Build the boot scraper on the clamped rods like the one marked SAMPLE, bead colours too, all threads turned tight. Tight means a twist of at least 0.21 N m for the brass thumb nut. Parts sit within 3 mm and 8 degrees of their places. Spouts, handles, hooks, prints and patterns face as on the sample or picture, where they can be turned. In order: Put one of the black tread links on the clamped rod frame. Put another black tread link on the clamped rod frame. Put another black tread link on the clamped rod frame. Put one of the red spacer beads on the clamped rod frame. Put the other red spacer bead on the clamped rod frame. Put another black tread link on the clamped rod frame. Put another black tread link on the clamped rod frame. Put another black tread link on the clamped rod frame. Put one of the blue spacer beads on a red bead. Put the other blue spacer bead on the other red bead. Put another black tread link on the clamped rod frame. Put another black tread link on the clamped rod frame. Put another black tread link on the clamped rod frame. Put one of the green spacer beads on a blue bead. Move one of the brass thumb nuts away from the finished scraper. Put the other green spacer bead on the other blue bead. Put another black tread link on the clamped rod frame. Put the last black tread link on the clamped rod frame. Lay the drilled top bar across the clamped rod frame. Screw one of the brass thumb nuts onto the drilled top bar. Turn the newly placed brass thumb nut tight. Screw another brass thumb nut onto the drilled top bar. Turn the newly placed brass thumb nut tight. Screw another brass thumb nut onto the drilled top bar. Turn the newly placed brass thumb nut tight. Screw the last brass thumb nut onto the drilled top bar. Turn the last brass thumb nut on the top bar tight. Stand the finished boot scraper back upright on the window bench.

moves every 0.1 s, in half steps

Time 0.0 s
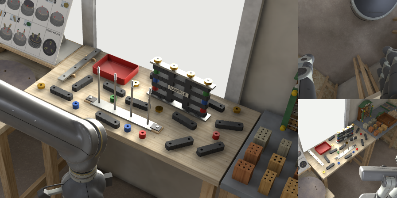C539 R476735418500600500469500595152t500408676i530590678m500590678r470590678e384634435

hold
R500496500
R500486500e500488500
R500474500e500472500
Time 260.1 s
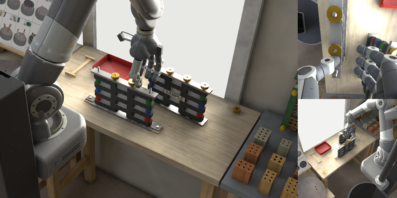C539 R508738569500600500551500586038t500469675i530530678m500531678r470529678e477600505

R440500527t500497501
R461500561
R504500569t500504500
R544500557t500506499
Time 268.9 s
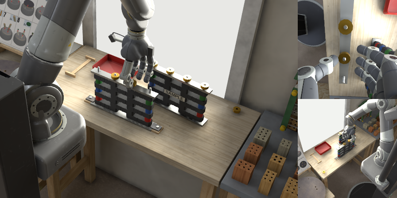C539 R502738568500600500550500586041t500466676i530530678m500531678r470531678e474598504

R498498501t500499500i500502500m500501500r500501500
R495490496
R493478490
R491454491500498500500r500501500e474482472
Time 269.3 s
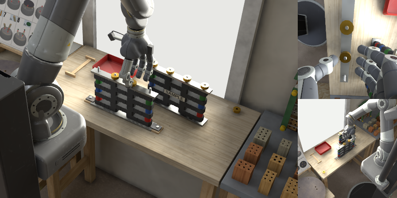C539 R502735567500600500550500586043t500466676i530532678m500532678r470531678e472597503

R486434501500496500500e464480467
R462432516500492500500
R431448531498488501500
R409482542498484501500
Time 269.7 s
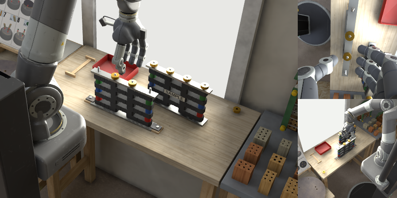C539 R493722570500600500545500589043t500465676i530532678m500532678r470532678e463593497

R400514546500482500500
R399532544500482500500
R399534544501482502500
R399532544501482502500
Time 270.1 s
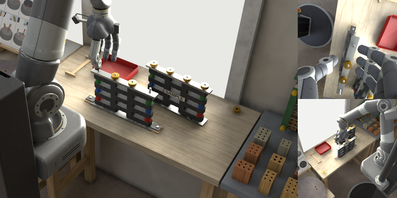C539 R470727580500600500532500595043t500465676i530532678m500532678r470532678e462594505

R399532544500482500500
R400534543500484500500
R400534546501486502500
R399532544501490502500e496528562
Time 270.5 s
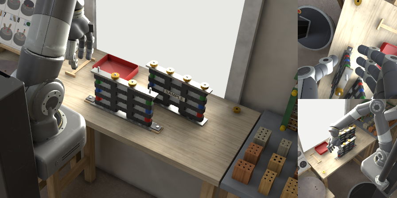C539 R448734590500600499520501598043t500465676i530532678m500532678r470532678e461599518

R400532543501494502500
R400534543
R400536543
R408548540
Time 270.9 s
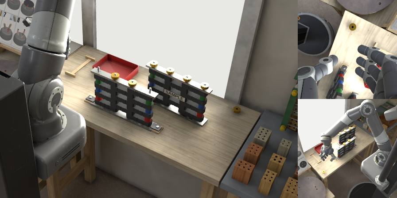C539 R425742600500600499518501598043t500465676i530532678m500532678r470532678e456607534

R419564535
R442578525
R466584515
R485572506
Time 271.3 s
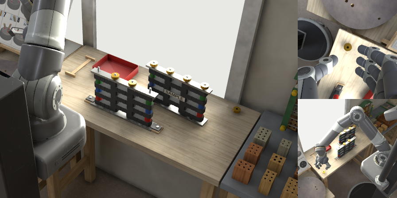C539 R411759606500600499518501598043t500465676i530532678m500532678r470532678e449619549

R497554502
R503530500
hold
hold
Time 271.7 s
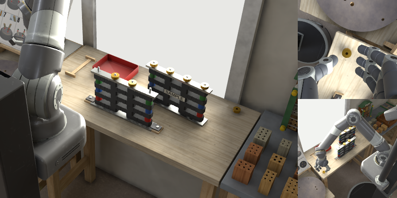C539 R410766606500600499518501598043t500465676i530532678m500532678r470532678e448623553

hold
hold
hold
R500516497502500499500
R500534497
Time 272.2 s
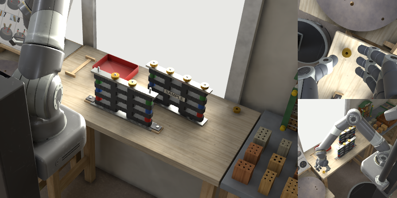C539 R411768606500600500518500598043t500465676i530532678m500532678r470532678e447624553

R500542500
R501538502e501524519
R500528500
R499516498
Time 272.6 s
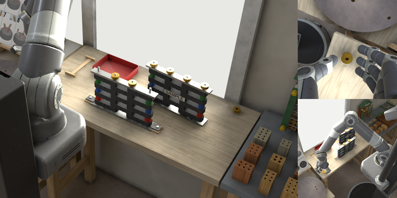C539 R411776606500600500518500598043t500465676i530532678m500532678r470532678e447629557

R499508498
hold
hold
hold
Rt500509500i500492500m500491500r500492500
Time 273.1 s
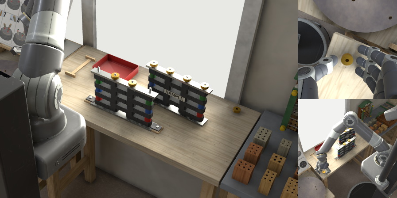C539 R411777606500600500518500598043t500465676i530532678m500532678r470532678e446629557

Rt500502500i500499500m500499500r500499500
Rt500505498i500497499m500497499r500498499
Rt500506500i500495500m500494500r500495500
Rt500505500i500495500m500495500r500496500
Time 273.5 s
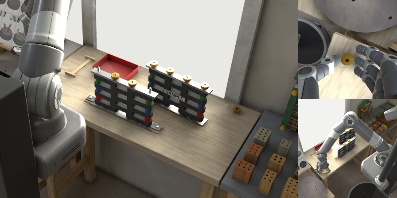C539 R411777606500600500518500598032t500471675i530527678m500527678r470528678e446629557

Rm500496500r500496500
Rt500499500i500496500m500499500r500495500
Rt500502499i500499500m500498499r500499500
Rt500505499m500497499r500499500
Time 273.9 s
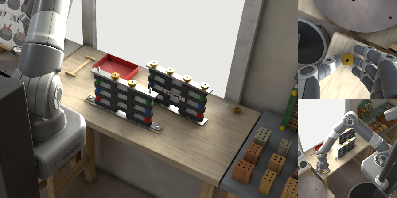C539 R411777606500600500518500598028t500473676i530523678m500524678r470523678e446629557

hold
R500502500t500505499i500499500m500496500
R500506500m500495499r500499499
R500508500
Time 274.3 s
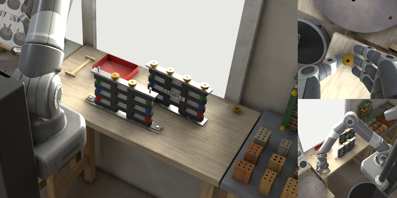C539 R411777606500600500518500598025t500476675i530522678m500524678r470523678e446630558

Ri500499500r500499500
R502484499500498500500
R502446499500494500500
R503408498500484500500
